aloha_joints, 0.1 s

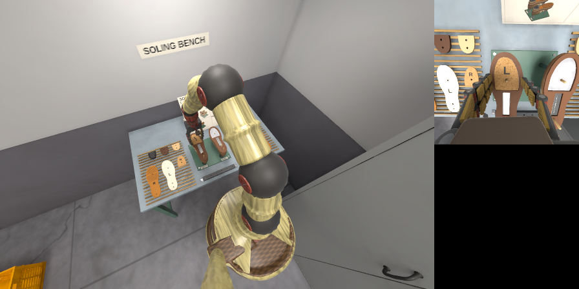R joints -6 19 31 91 0 38 3, 594 63 150, 0 0 -100, 5 -100 0, 69. Torso joints 287. Base. Camera 42 164 956, 48 -22 -85, -41 -91 0
[-0.111, 0.339, 0.547, 1.591, 0.000, 0.660, 0.058, 0.52, 0.287, 0.000, 0.000, 0.000]

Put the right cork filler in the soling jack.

[-0.112, 0.334, 0.544, 1.593, 0.000, 0.666, 0.060, 0.52, 0.287, 0.000, 0.000, 0.000]
